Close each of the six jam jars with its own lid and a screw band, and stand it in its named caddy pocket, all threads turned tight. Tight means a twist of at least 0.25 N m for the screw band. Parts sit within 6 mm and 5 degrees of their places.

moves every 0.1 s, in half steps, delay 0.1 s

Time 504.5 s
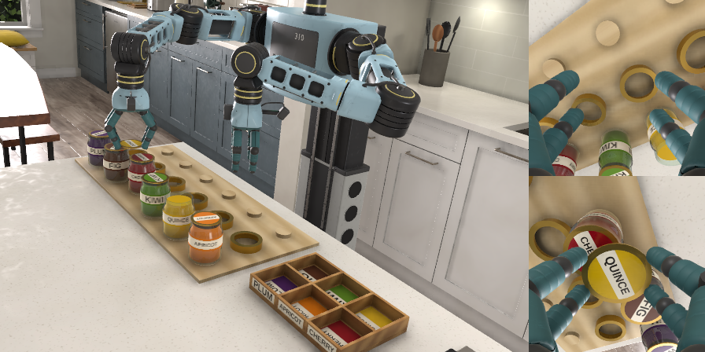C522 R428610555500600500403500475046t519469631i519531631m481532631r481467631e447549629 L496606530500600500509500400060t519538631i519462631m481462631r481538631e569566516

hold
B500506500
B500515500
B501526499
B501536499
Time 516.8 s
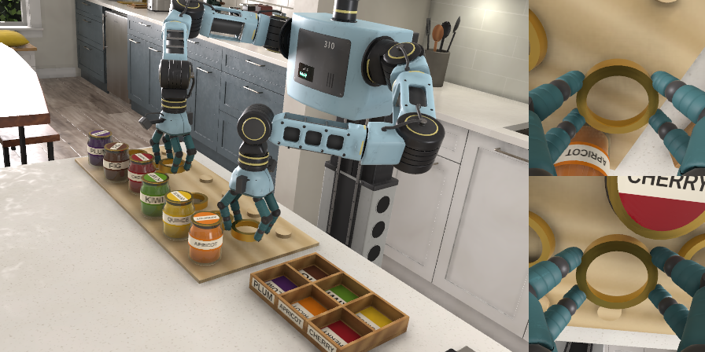C522 R451620563500600499429500571052t519466631i519534631m481535631r481466631e447543636 L501627497500600500588500453051t519534630i519467631m481466631r481535631e578576495

R483434493501442498500 L498418499500484500500i500515498m500514498r500485498
R474458490502406501500t500508499i500486498m500485498r500514498 L487420490500484500500
R465472484500382500500 L473430481501482498500t499492499m500513498
R460486482500368500500 L455452467501482498500i500515497r500486498
R456496481500362500500t499509499e505514476 L441474460500482500500
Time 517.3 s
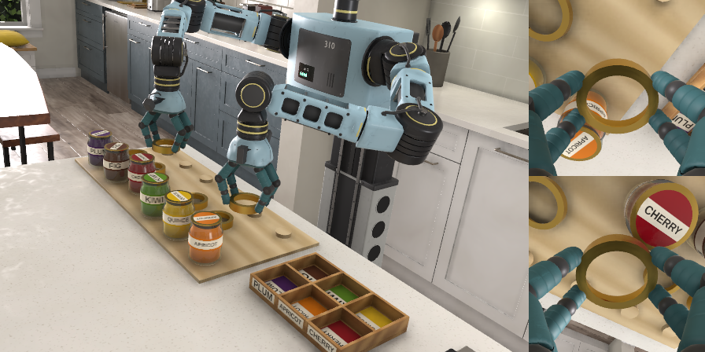C522 R447611560500600500403500524052t519466631i519534631m481535631r481465631e448541636 L499613495500600500593500464051t519534630i519467631m481465631r481535631e575572494

R456500481499360502500 L435492453500482500500t500492499
R456502481499360502500 L434500450497482501500
R456502481497362501500 L437502452497484501500
R460500482498370499500 L443502458497486501500
R472500489500406500500 L462500472497490501500
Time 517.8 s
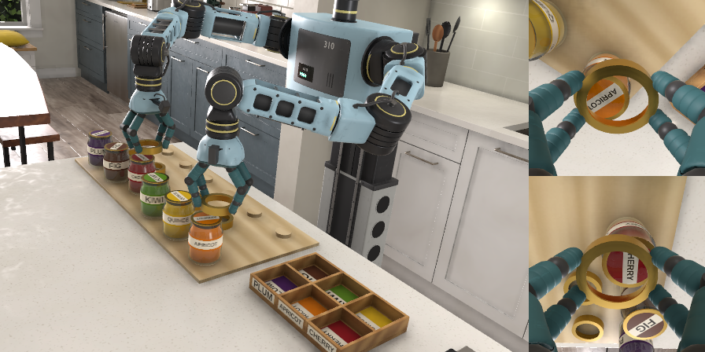C522 R437611556501600500428500430052t519466631i519534631m481535631r481465631e449545632 L485611484501600501597500476051t519534631i519467631m481465631r481535631e561569497

hold
R497500501499482502500
hold
hold
L501500503
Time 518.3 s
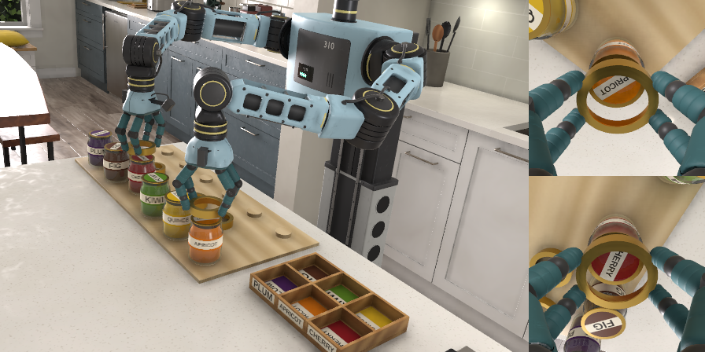C522 R434611554500600500454500411052t519466631i519534631m481535631r481465631e449547629 L481611482500600500598500479051t519534631i519467631m481465631r481535631e555568499

hold
hold
R501498503 L501500503
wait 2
R503516503 L502518505
R504534506 L502534505
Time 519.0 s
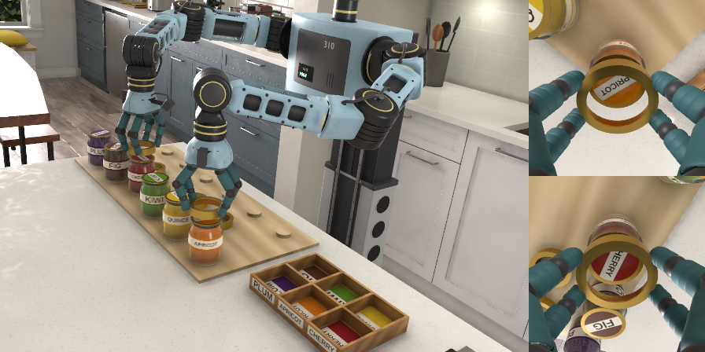C522 R434611554500600500453500411052t519466631i519534631m481535631r481465631e449547629 L481611482500600500598500479051t519534631i519467631m481465631r481535631e555568499

R504540506 L502540505
R503532503500508500500 L502532505500508500500
R501518503500546500500 L503518503500546500500
R501508503500592500500e503500493 L503508503500592500500
R501502503499624502500e503492493 L503502503500626500500
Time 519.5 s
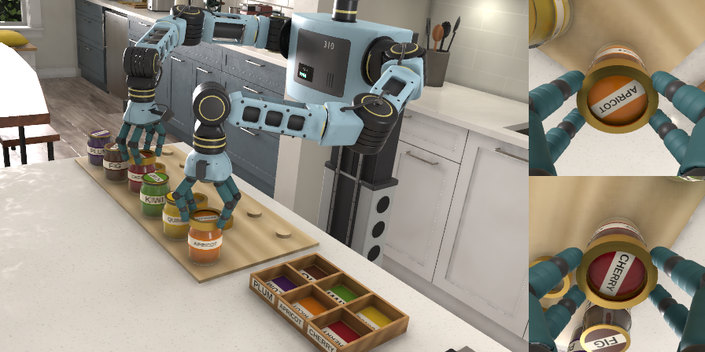C522 R434618555500600500447501415052t519466631i519534631m481535631r481465631e449549629 L481618482500600500596500472051t519534630i519467631m481466631r481535631e556570500

R501502503500638500500 L503502503500640500500
R501502503500642500500 L504502501500644500500
R501502503500644500500 L504502501500644500500
R501500503500644500500 L504502501500644500500
R501502503500644500500 L504502501500644500500
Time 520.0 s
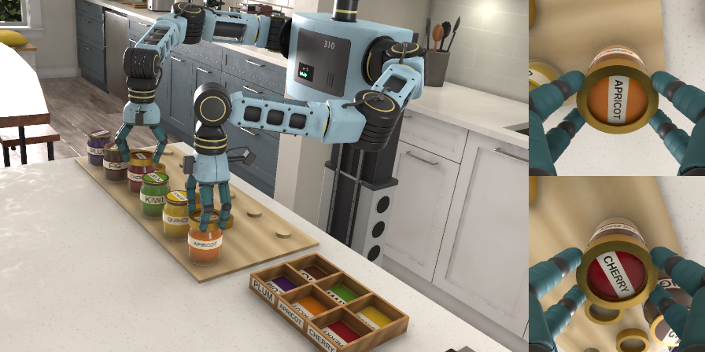C522 R434618555500600500400500495052t518466631i519534631m481535631r481465631e449548629 L481618482500600500532500405051t519534630i519467631m481466631r481535631e556568499

R501502503498644499500 L502502501500644500500
R501502503500644500500e504490495 L502502501500644500500
R503502503500644500500 L502502501500644500500
R503502503500644500500 L502502501500646500500
R502502501500644500500 L502502501500646500500
